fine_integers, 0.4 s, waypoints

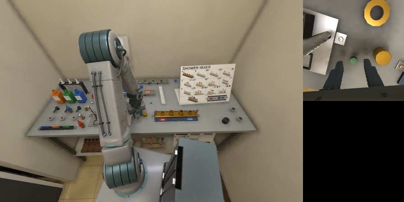R 140 -365 41, 0 0 -100, -80 -59 0, 38. Base. Head -77 49. Camera -59 73 736, 14 -64 -75, -98 -22 0
13997,-36509,4129,-28019,14136,30,3800,0,0,0,-13509,8504

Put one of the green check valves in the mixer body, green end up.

14060,-36571,2136,-28037,14139,-8,3800,-7,0,-5,-13502,8504
